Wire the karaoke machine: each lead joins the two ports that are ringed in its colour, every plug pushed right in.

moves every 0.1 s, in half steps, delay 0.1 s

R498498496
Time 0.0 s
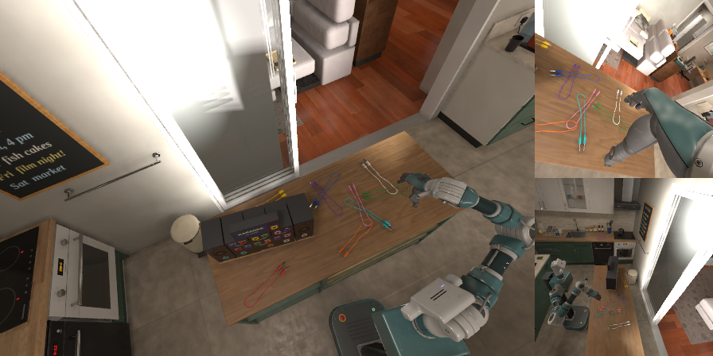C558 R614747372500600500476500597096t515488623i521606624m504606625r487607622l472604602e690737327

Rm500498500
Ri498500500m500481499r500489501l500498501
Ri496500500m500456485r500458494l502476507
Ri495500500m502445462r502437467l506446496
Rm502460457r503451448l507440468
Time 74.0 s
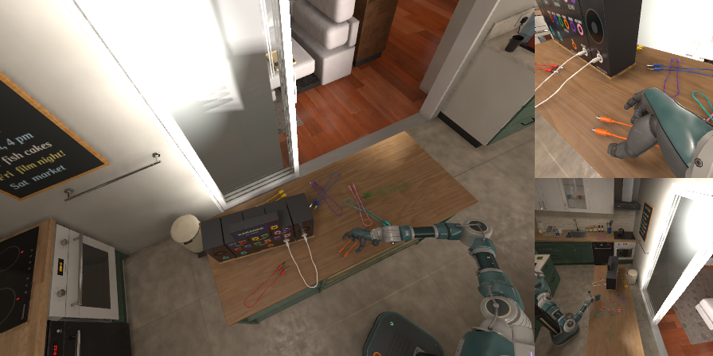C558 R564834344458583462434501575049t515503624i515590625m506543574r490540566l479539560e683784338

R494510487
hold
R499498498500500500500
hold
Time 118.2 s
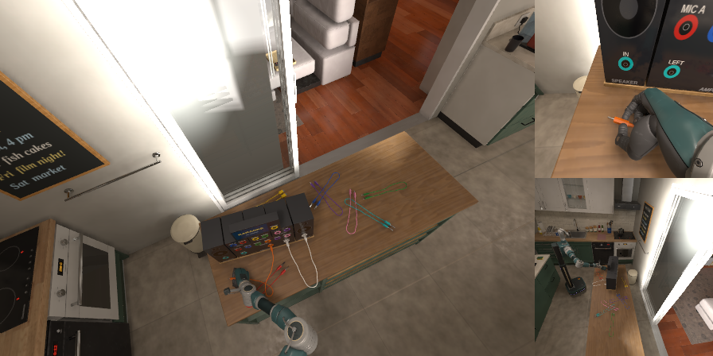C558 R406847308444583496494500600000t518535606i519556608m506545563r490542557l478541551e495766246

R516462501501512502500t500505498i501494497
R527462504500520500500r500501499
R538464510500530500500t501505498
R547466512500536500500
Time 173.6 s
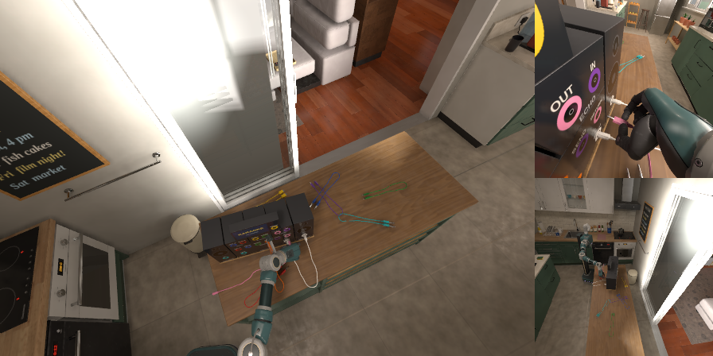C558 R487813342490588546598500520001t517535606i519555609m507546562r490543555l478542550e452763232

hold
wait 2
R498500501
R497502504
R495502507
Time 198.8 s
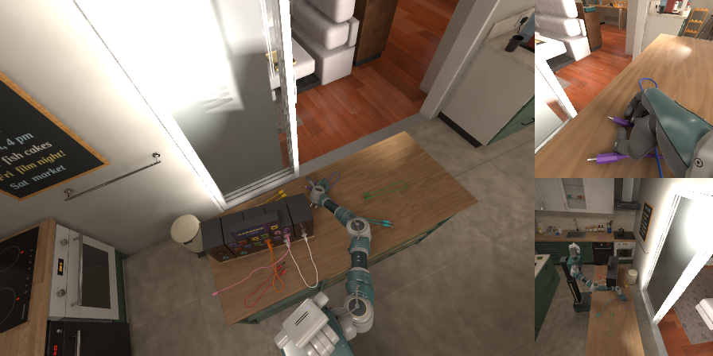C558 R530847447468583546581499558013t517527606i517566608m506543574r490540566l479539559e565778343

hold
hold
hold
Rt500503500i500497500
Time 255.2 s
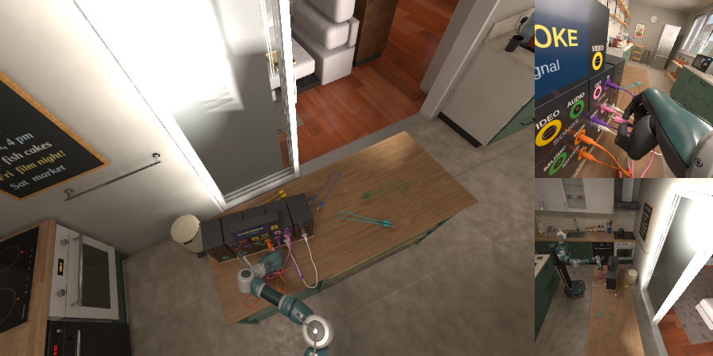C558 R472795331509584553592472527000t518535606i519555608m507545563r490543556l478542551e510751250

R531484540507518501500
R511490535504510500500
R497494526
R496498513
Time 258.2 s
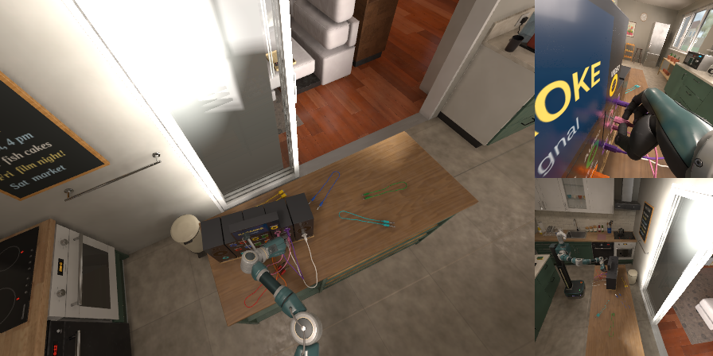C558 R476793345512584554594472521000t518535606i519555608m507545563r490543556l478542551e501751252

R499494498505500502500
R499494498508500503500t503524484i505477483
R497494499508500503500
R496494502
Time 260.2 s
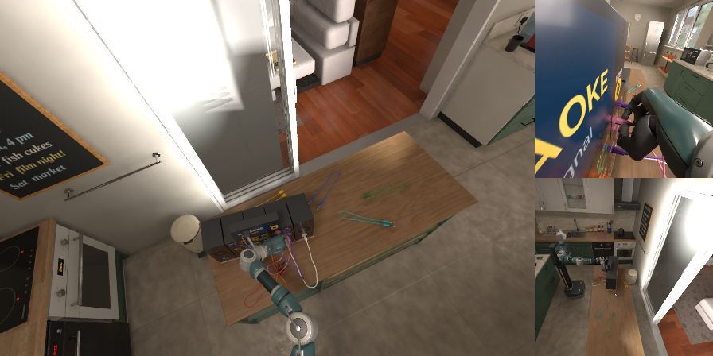C558 R475792348513580558595473515001t515535606i519557609m507545563r490543556l478542551e497752252

R496488488t500497500i499502500
R497476477t501493501i499508499m500499503r500498502l500499502
R499466462t501493500i499511498m500499507r500499504l500499503
R504462446t502497500i500507499m500499508r500497504l501497504
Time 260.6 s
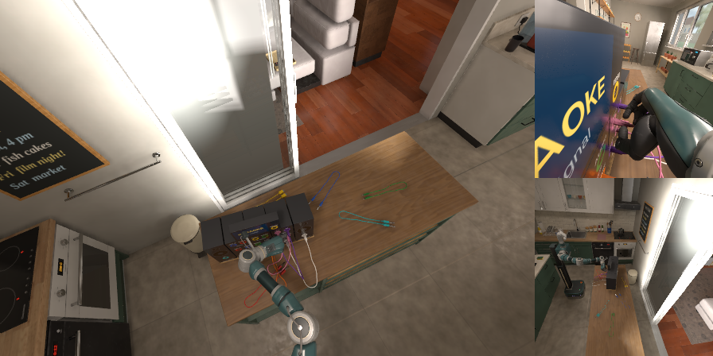C558 R474789346513580558595473516010t515529607i518563608m507544564r490542557l478541552e499751252

R505462439i500502500m500500506r500499506l501499505
R505470448i500499500m500500505r500500504e535474489
R502480463r500500504l500500503e517476494
R501490479e507484496
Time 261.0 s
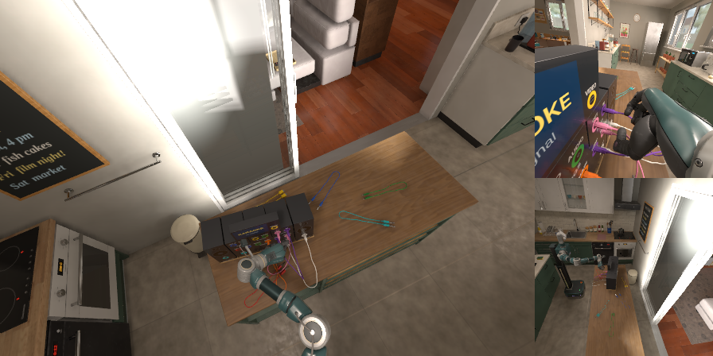C558 R476783335513580558595473516013t517527606i517567608m507543573r490541563l479540557e508746250

Rr500500502l500500502
hold
Rr500500501
R498498496t500497500i500503500
R495490494500496500500t499491501i499508500
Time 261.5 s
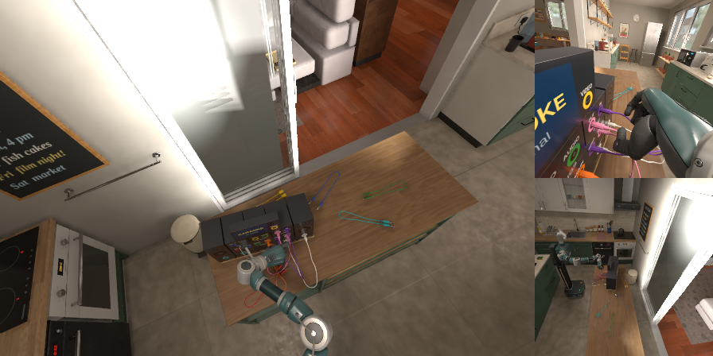C558 R476782334514580558595473516013t517528606i517567608m507543574r490541566l478539559e509744249

R490478489498494501500t498486503i498513503
R485458483498490501500t497484511i498516512
R479442477498484501500t499486515i499515517
R472426471497478504500t501491513
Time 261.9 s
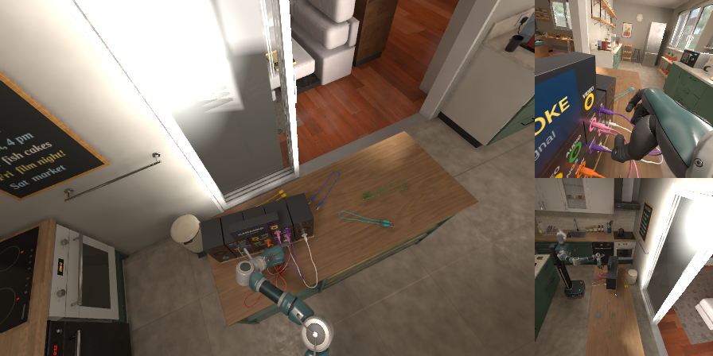C558 R474778333511581558594473520033t515514611i515581613m507543574r490540566l479539559e510742249

R469418469497474504500t502495507
R464416469495470503500t501498502
R462422470495468503500
R461434471496466504500
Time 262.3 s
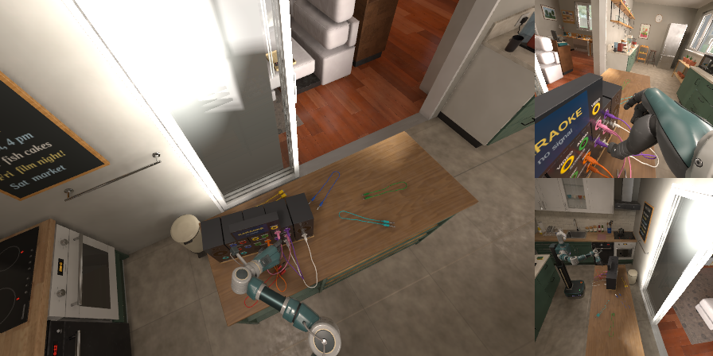C558 R468763327499582557590476537048t516504624i515590626m507543574r490540566l479539559e515735246

R463448471496466504500t499499500
R464464473495468503500
R468478476496474502500
R476488483496482502500
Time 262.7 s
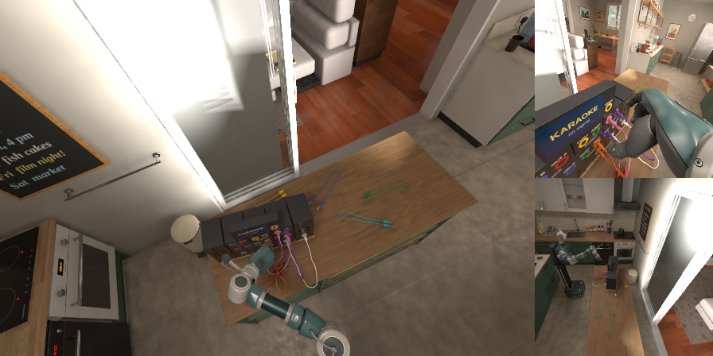C558 R460752322484584552579480558048t515503624i515590626m507543574r490540566l479539559e519731243

R485496488499488503500
hold
R497498495500496500500
hold
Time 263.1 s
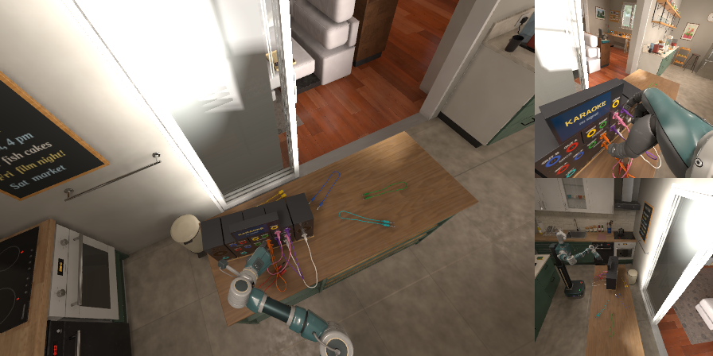C558 R456751319478585549574481565048t515503624i515590626m507543574r490540566l479539559e521731242

R498498496500500500500
hold
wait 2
B500499500
B501496500
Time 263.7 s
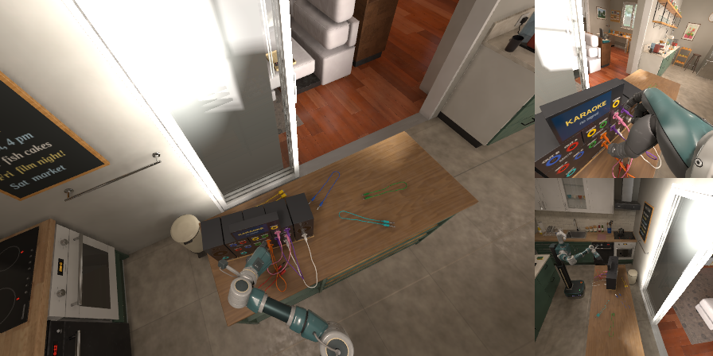C558 R456750319478585548573481566048t515503624i515590626m507543574r490540566l479539559e521731242

B502492500
B502489500
B502486500
B503484500
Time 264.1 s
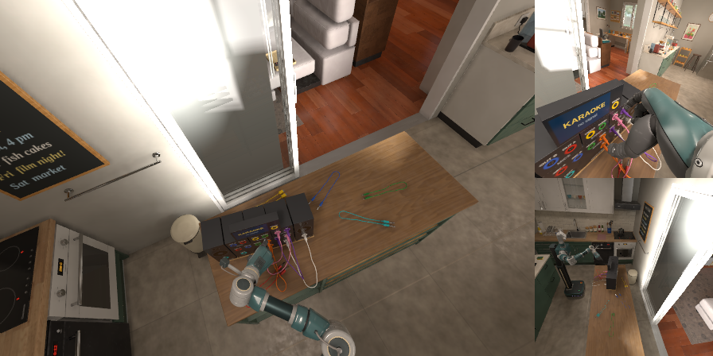C558 R458750321478585548573481566048t515503624i515590626m507543574r490540566l479539559e523731244

B504480500
B505478500
B505475500
B506472500
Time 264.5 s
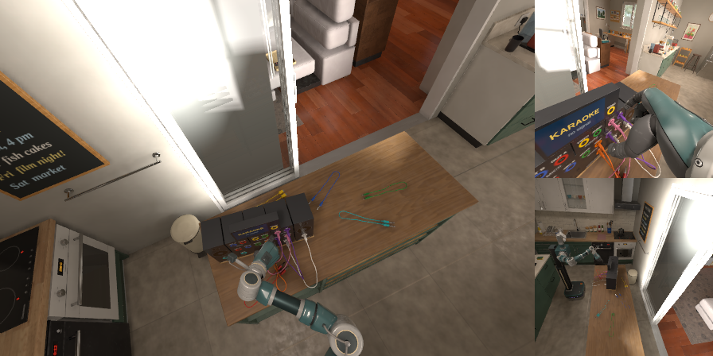C558 R464750325478585549573481566048t515503624i515590626m507543574r490540566l479539559e530731248

B506469500
B507467500
B507464500
B508462500
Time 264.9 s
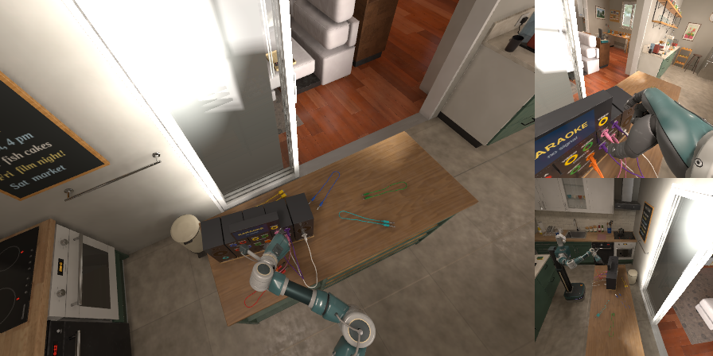C558 R475751332478585548573481566048t515503624i515590626m507543574r490540566l479539559e540731255

B508459500
B509458500
B509455500
B510454500
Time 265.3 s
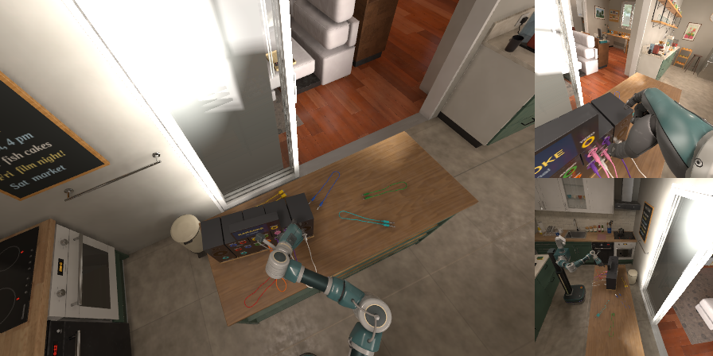C558 R489750342478585548573481566048t515503624i515590626m507543574r490540566l479539559e554731265

B510451500
B510450500
B510448500
B511447500
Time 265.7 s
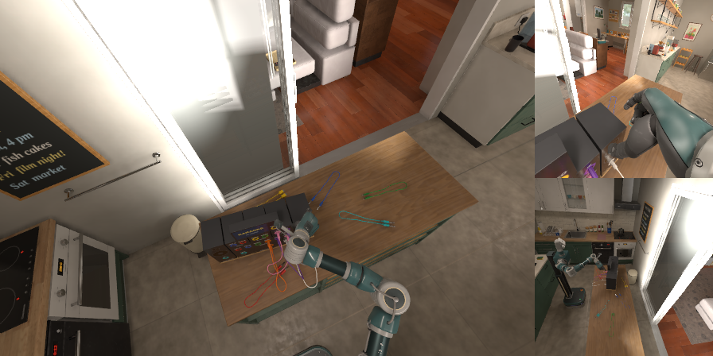C558 R505750354478585548573481566048t515503624i515590626m507543574r490540566l479539559e570731276

B511446500
B511445500
B511444500
B512443500
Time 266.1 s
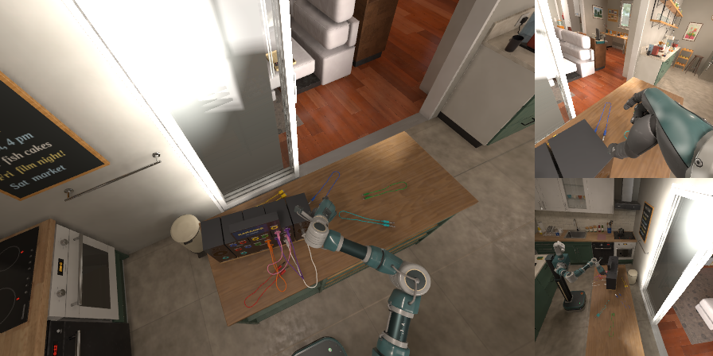C558 R524751366478585548573481566048t515503624i515590626m507543574r490540566l479539559e589731289

B512442500
B512442500
B512442500
B512442500
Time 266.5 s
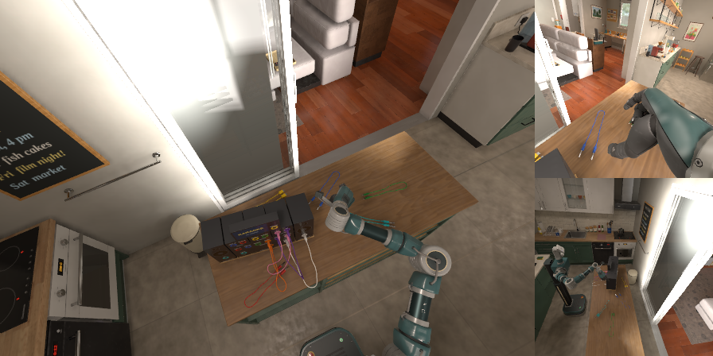C558 R543750380478585548573481566048t515503624i515590626m507543574r490540566l479539559e608731303

B512441500
B512442500
B512442500
B512443500
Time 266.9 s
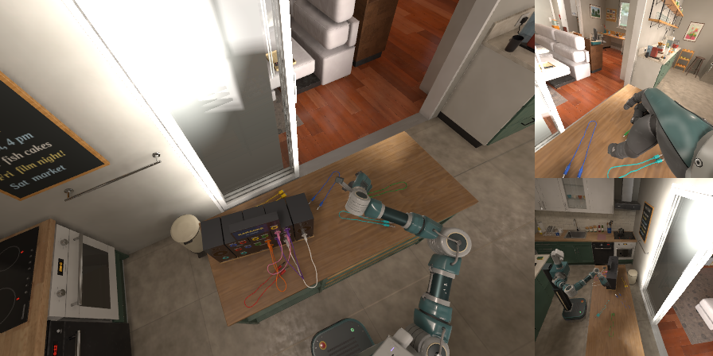C558 R563750394478585548573481566048t515503624i515590626m507543574r490540566l479539559e628731317

B511443501
B511445500
B511446500
B511447500
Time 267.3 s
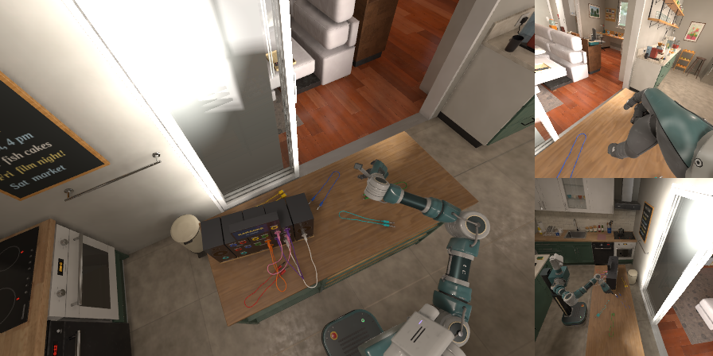C558 R583751408478585548573481566048t515503624i515590626m507543574r490540566l479539559e648731331

B511448500
B510449500
B510451500
B509453501
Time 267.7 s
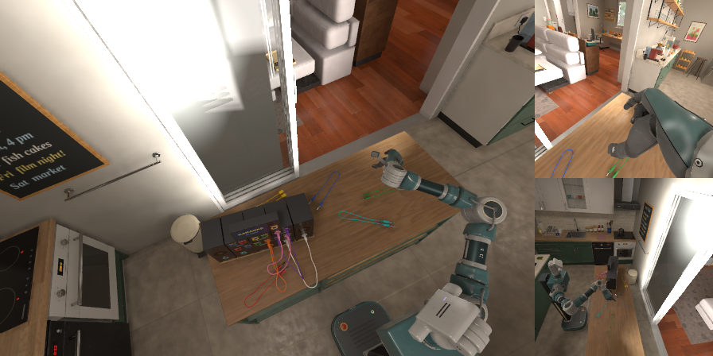C558 R601750420478585548573481566048t515503624i515590626m507543574r490540566l479539559e666731343

B509455500
B509457500
B509459500
B508461500
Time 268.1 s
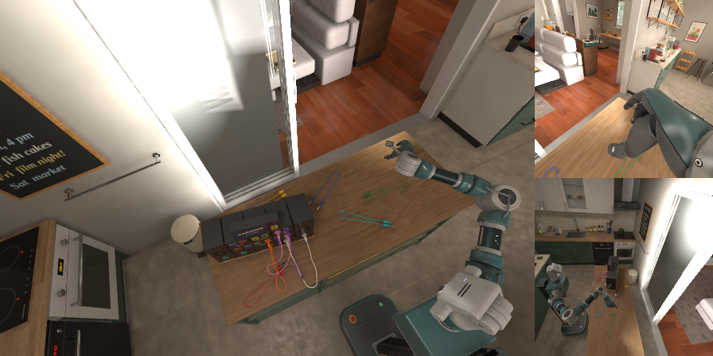C558 R616750431478585548573481566048t515503624i515590626m507543574r490540566l479539559e681731354

B507464500
B507466500
B506469500
B506471500
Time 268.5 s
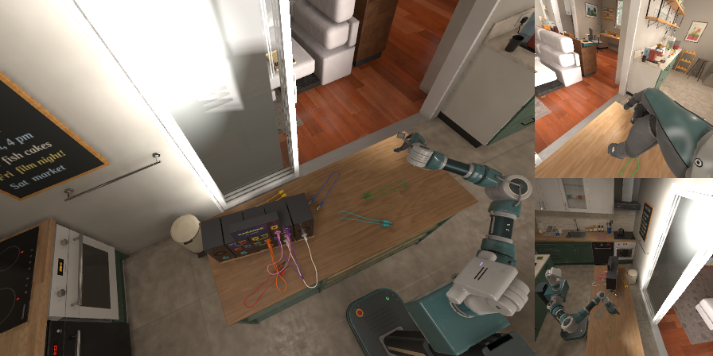C558 R629750440478585548573481566048t515503624i515590626m507543574r490540566l479539559e694731363

B505475500
B505477500
B504480500
B504483500
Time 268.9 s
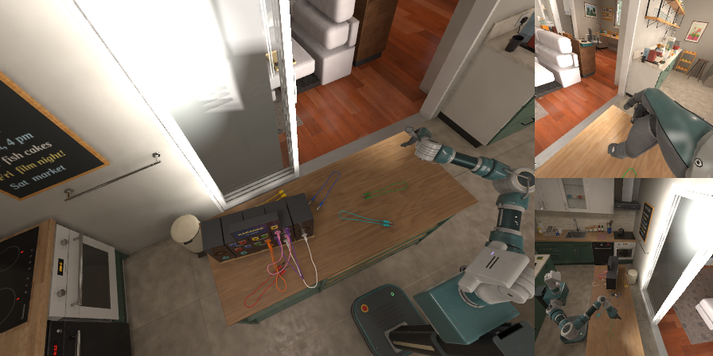C558 R638751447478585548573481566048t515503624i515590626m507543574r490540566l479539559e703731370

B503486500
B502489500
B501492500
B501495500
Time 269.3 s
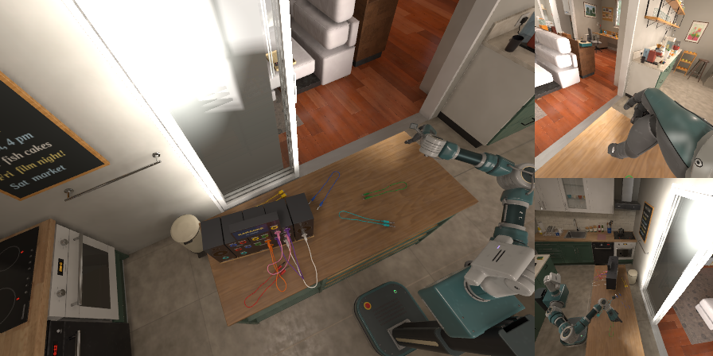C558 R643751450478585548573481566048t515503624i515590626m507543574r490540566l479539559e708731373

hold
hold
hold
hold
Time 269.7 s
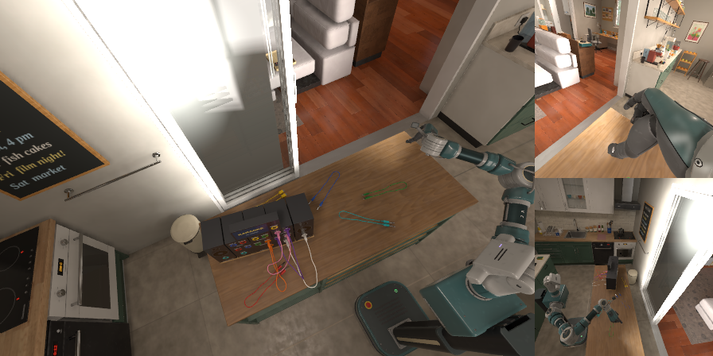C558 R644750451478585548573481566048t515503624i515590626m507543574r490540566l479539559e709731374

hold
hold
R495504494500496500500
R489508488498490501500
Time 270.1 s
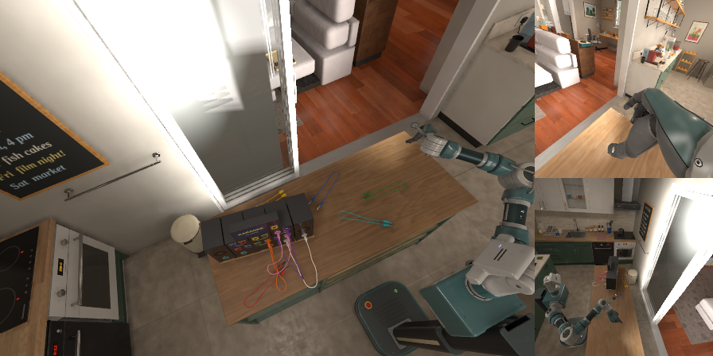C558 R644750451478585548573481566048t515503624i515590626m507543574r490540566l479539559e709731374

R481518480496482502500
R475526477497474504500
R466536472496468504500
R460540469495464503500
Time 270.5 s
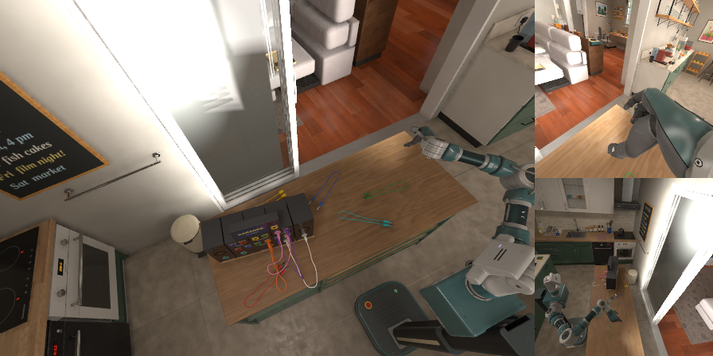C558 R641754448472585544565483574048t515503624i515590626m507543574r490540566l479539559e712733373

R454544467495460503500
R453546468494460505500
R453550470494460505500
R455558469494462505500
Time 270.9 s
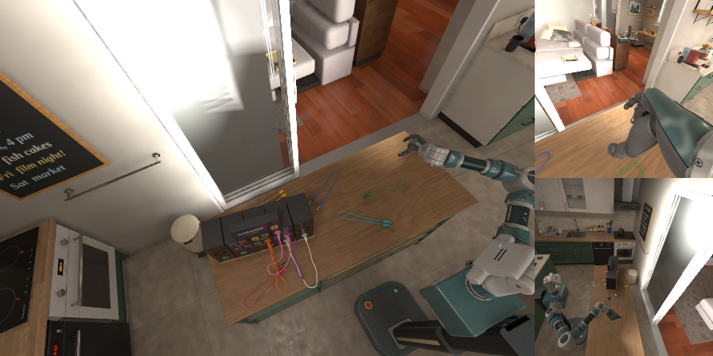C558 R632763442459586531543488589048t515503624i515590626m507543574r490540566l479539559e717738373

R456572471495462503500
R457584472495464503500
R460596473496466504500e505534502
R462604474496468504500
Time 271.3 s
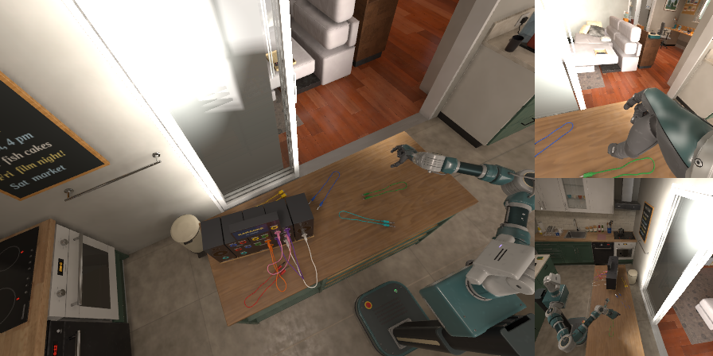C558 R622778435451586515518493598048t515503624i515590626m507543574r490540566l479539559e719745373

R466608477496472504500
R470610480496474502500
R470610481496476502500
R472610480496478502500
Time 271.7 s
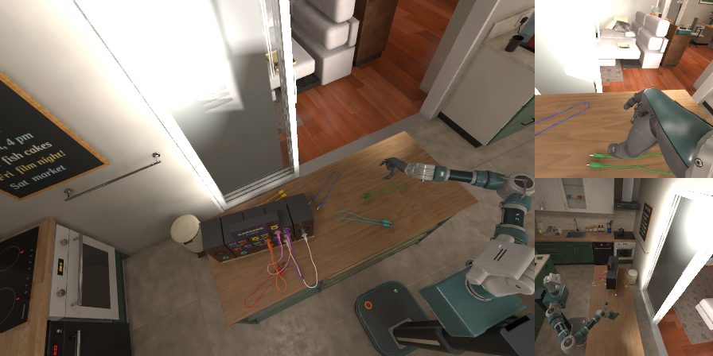C558 R615800431447585502498497600048t515503624i515590626m507543574r490540566l479539559e719753374

R473610482497480504500
R476608483497480504500e476542510
R477598485498482501500e473538509
R479584486498484501500e475534508
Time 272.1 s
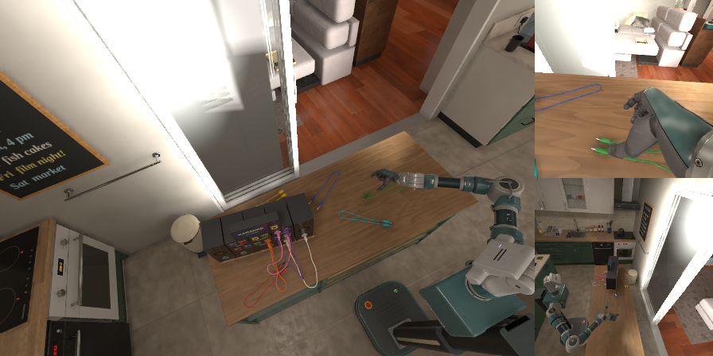C558 R610822427446584491482499598048t515503624i515590626m507543574r490540566l479539559e715762376

R485564488498488501500e480528505
R492540493e487516505
R496516496501498502500
hold
